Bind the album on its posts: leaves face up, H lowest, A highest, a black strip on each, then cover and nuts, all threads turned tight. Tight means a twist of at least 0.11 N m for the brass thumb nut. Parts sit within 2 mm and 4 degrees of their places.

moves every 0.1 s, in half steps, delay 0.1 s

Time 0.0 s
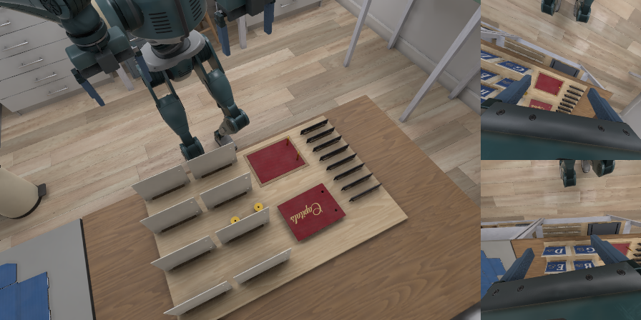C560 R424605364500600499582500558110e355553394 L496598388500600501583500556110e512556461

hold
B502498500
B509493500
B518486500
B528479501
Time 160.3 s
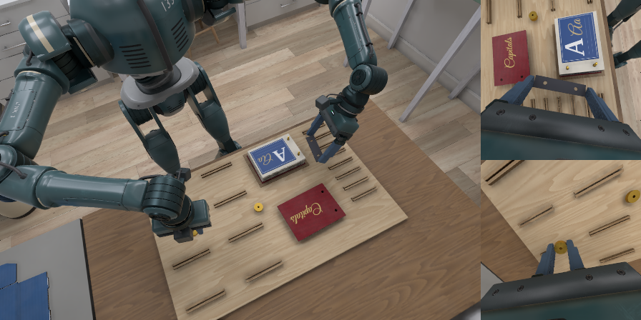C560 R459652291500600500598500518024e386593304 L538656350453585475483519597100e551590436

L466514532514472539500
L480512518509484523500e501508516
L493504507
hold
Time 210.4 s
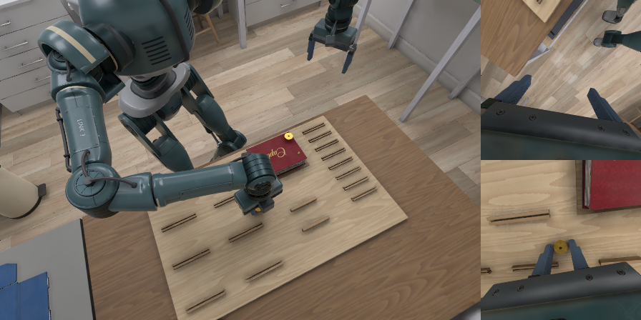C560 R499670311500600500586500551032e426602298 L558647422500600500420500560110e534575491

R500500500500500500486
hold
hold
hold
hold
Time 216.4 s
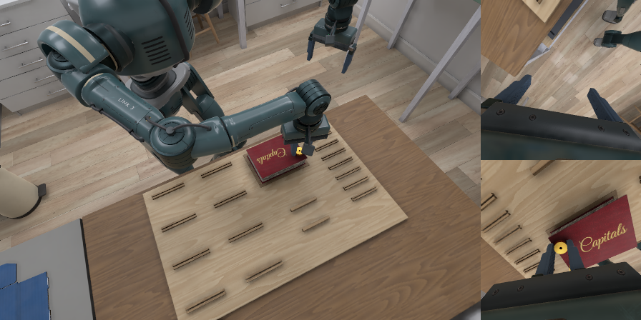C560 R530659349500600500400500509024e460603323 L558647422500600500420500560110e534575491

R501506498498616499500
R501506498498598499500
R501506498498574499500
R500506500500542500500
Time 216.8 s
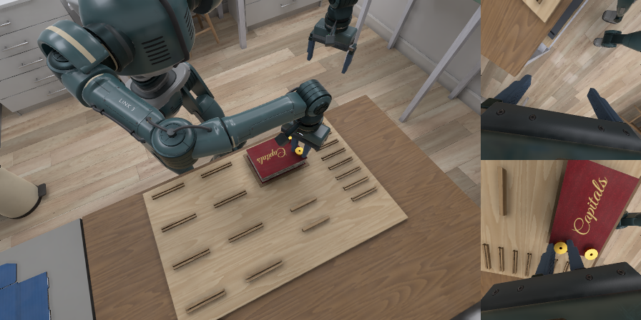C560 R530659348500600500425500566024e460604323 L558647422500600500420500560110e534575492

R500506500500518500500
hold
hold
R500506500500474500510
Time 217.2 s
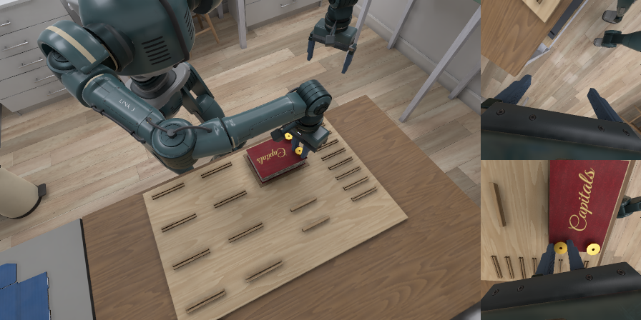C560 R530659348500600500434500575024e460604323 L558647422500600500420500560110e534575491

R500504500500442500507
R500504500500410500500
R501500498500390500500
R500498500502380501500
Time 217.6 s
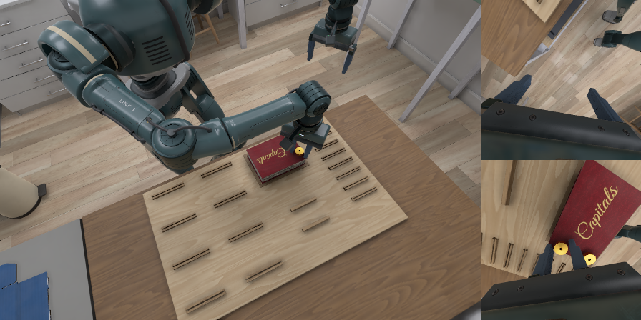C560 R530660348500600500404500527031e460604323 L558647422500600500420500560110e534575491

R500498500502378501500
R500498500502378501500
R501500498502378501500
R500500500502376501500
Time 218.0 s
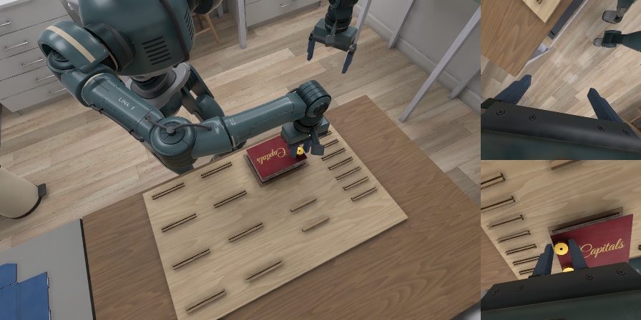C560 R530659348500600500417500444031e460602323 L558647422500600500420500560110e534575491

R500500500502376501500
R500498500500378500500
R500500500500378500500
R500500500502376501500
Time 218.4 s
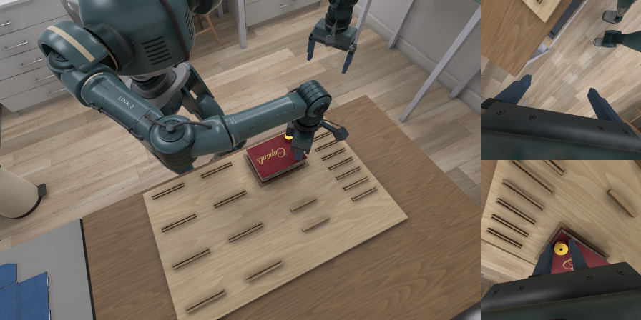C560 R530659348500600500490500400031e460601323 L558647422500600500420500560110e534575491

R500500500502376501500
R500498500502378501500
R500500500502378501500
R501500498502378501500
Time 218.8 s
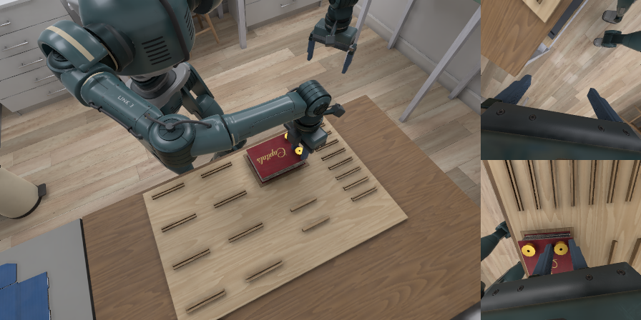C560 R530659348500600500571500429031e460600323 L558647422500600500420500560110e534575491

R500500500502376501500
R500500500500376500500
R500500500500378500500
R500500500502378501500
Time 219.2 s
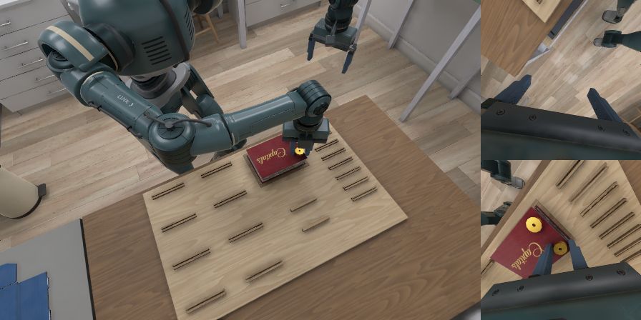C560 R530659348500600500600500499031e460600322 L558647422500600500420500560110e534575491

R500498500502378501500
R500500500502376501500
R500500500501376503500
R500500500501378503500
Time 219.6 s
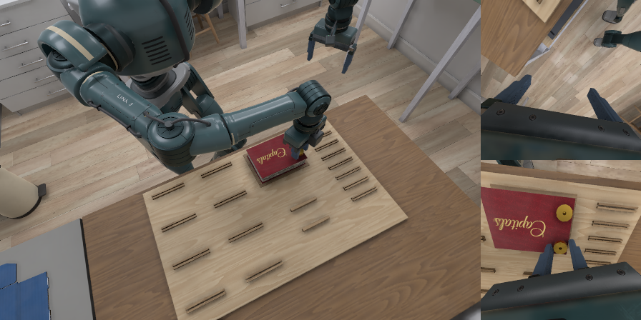C560 R530659348500600500565500576031e460599322 L558647422500600500420500560110e534575491

R500498500500382500500
R500498500500398500500
R500500500500428500485
R500500500502484501500
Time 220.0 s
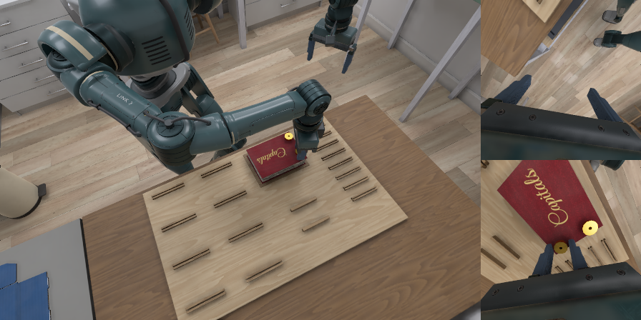C560 R530659348500600500489500599026e460598322 L558647422500600500420500560110e534575491

R500500500500540500500
R500500500500584500500
R500500500498610499500
R500500500498620499500
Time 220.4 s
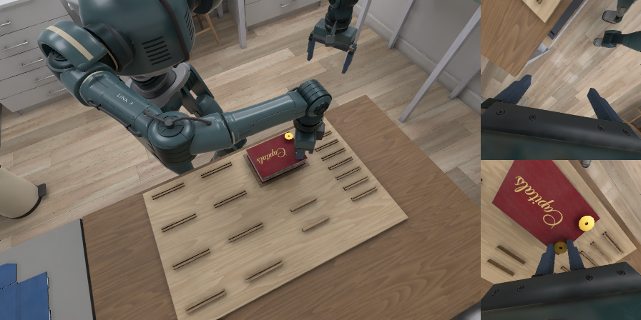C560 R530659348500600500526500596024e460599322 L558647422500600500420500560110e534575491

R500500500498622499500
R500500500498624499500
R500500500498624499500
R502500501498624499500
